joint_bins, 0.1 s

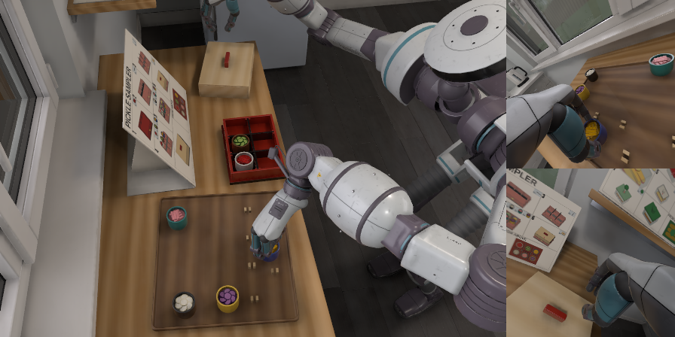R joints 37 68 45 116 58 -105 28, 541 -670 169, 6 -3 -100, 88 -48 7, 27, tips 22 34 153, 30 82 155, 6 82 154. L joints 144 38 -101 117 67 -94 107, 726 94 56, 0 0 -100, -88 -48 0, 28, tips 21 -24 153, 22 -90 155, 9 -54 88. Torso joints 278. Base. Camera 1027 670 1102, -27 -59 -76, -91 41 0

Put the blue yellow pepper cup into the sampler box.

128 128 128 128 128 128 128 60 128 128 128 128 128 128 128 128 128 129 128 130 127 130 127 127 27 128 128 128 128 128 128 128 128 127 128 128 128 128
